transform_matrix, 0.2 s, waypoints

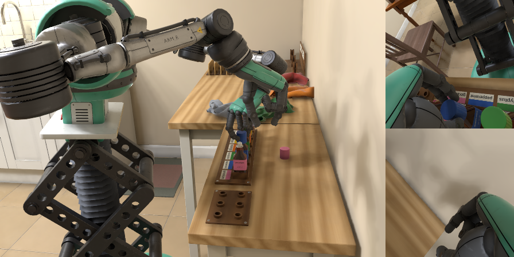R 404 -329 253, 0 1 -100, 100 0 0, 11, tips 15 29 124, 15 65 126, 6 44 74, -10 40 66, -21 39 60. L 414 -40 109, 0 1 -100, 93 36 0, 23, tips 16 -28 125, 24 -65 126, 6 -66 125, -10 -41 60, -21 -40 54. Camera 199 -1050 524, 7 93 -35, 99 -10 -7
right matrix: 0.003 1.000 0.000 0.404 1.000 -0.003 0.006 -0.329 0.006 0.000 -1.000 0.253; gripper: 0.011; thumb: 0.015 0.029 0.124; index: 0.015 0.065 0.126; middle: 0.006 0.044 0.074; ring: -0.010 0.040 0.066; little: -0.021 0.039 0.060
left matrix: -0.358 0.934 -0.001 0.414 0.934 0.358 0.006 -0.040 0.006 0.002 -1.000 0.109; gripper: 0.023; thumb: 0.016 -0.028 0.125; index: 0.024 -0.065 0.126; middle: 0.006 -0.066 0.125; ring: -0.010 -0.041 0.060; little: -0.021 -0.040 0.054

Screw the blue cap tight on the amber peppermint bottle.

right matrix: 0.003 1.000 0.000 0.404 1.000 -0.003 0.006 -0.330 0.006 0.000 -1.000 0.253; gripper: 0.010; index: 0.015 0.065 0.125
left matrix: -0.314 0.950 -0.001 0.414 0.950 0.314 0.003 -0.040 0.003 0.000 -1.000 0.107; gripper: 0.021; thumb: 0.015 -0.028 0.125; ring: -0.010 -0.042 0.058; little: -0.021 -0.040 0.053
